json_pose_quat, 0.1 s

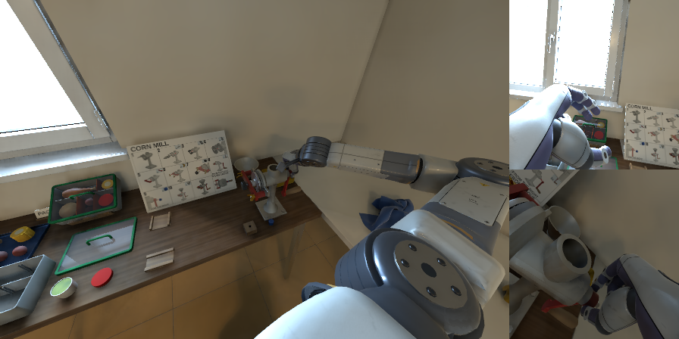R 433 -512 196, 8 -24 -97, 94 -30 15, 11, tips 16 30 124, 16 66 125, 6 45 63, -10 42 56, -22 42 51. L 439 264 339, 51 -72 -47, -80 -20 -57, 48, tips 15 -15 124, 24 -78 125, 6 -79 126, -10 -40 66, -21 -39 59. Head -40 38. Camera 116 -56 624, 60 -51 -61, -64 -76 0
{"right": {"position": [0.433, -0.512, 0.196], "rotation": [0.121, 0.804, 0.581, -0.038], "gripper": 0.011, "thumb": [0.016, 0.030, 0.124], "index": [0.016, 0.066, 0.125], "middle": [0.006, 0.045, 0.063], "ring": [-0.010, 0.042, 0.056], "little": [-0.022, 0.042, 0.051]}, "left": {"position": [0.439, 0.264, 0.339], "rotation": [0.067, 0.580, -0.629, 0.513], "gripper": 0.048, "thumb": [0.015, -0.015, 0.124], "index": [0.024, -0.078, 0.125], "middle": [0.006, -0.079, 0.126], "ring": [-0.010, -0.040, 0.066], "little": [-0.021, -0.039, 0.059]}, "head": [-0.701, 0.658]}

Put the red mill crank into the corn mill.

{"right": {"position": [0.434, -0.513, 0.196], "rotation": [0.085, 0.803, 0.586, -0.068], "gripper": 0.000, "thumb": [0.021, 0.070, 0.103], "index": [0.023, 0.024, 0.102], "ring": [-0.011, 0.042, 0.057], "little": [-0.021, 0.041, 0.052]}, "left": {"position": [0.440, 0.263, 0.339], "rotation": [0.068, 0.580, -0.630, 0.513], "thumb": [0.016, -0.015, 0.124]}, "head": [-0.699, 0.658]}
